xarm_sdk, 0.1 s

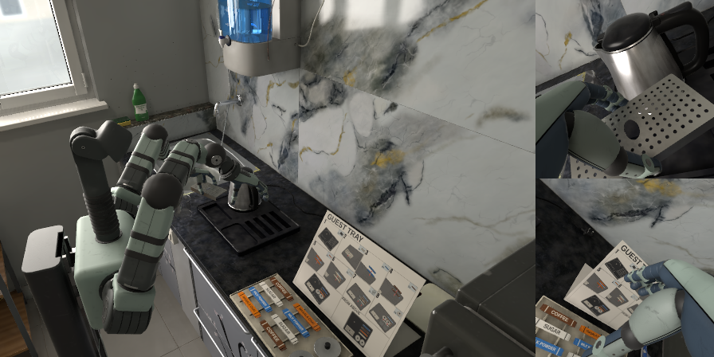R 464 68 1218, 0 0 -100, 100 0 0, 81, tips 13 -10 103, 18 89 104, 3 90 105, -11 90 102. L 431 574 974, 21 -30 -93, -83 -55 -1, 65, tips 13 -1 104, 20 -79 105, 5 -79 105, -9 -36 47. Base. Camera 162 -986 1928, 28 82 -50, 94 -34 -3
right.set_servo_cartesian([463.6, 67.9, 1218.5, -179.9, 0.1, 90.0])
right.set_gripper_position(850)
right.move_thumb(12.5, -10.3, 103.3)
right.move_index(17.8, 89.0, 104.3)
right.move_middle(3.3, 89.6, 105.3)
right.move_ring(-10.6, 89.9, 102.2)
left.set_servo_cartesian([431.1, 573.9, 973.7, -179.6, -21.4, -56.7])
left.set_gripper_position(690)
left.move_thumb(12.9, -0.8, 104.4)
left.move_index(19.5, -78.8, 105.4)
left.move_middle(5.4, -78.9, 105.3)
left.move_ring(-8.6, -35.7, 47.3)
base.move(0.0, 0.0, 0.0)

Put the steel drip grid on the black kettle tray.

right.set_servo_cartesian([463.5, 68.1, 1218.5, -180.0, 0.1, 90.0])
left.set_servo_cartesian([441.1, 571.7, 949.6, -179.6, -21.4, -65.2])
left.set_gripper_position(536)
left.move_thumb(14.0, -24.1, 103.4)
left.move_index(18.8, -67.2, 106.1)
left.move_middle(5.2, -67.9, 104.4)
left.move_ring(-8.6, -35.3, 48.0)
